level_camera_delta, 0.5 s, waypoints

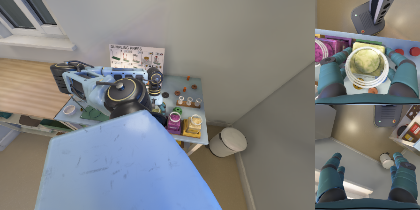R 392 218 -282, 0 100 0, -36 0 93, 112, tips 19 -66 131, 19 66 131, -19 66 131, -19 -66 131. L -18 511 306, -2 94 -33, -100 0 5, 68, tips 19 44 131, 19 -40 131, -19 -45 131, -19 40 131. Base. Head 69 54. Camera 631, 0 81 59, 100 0 0

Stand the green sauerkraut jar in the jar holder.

R500500501500500500500t500500500i500500500m500500500r500500500 L500530500500500500485t500472496i500539489m500543490r500461489 B500500500
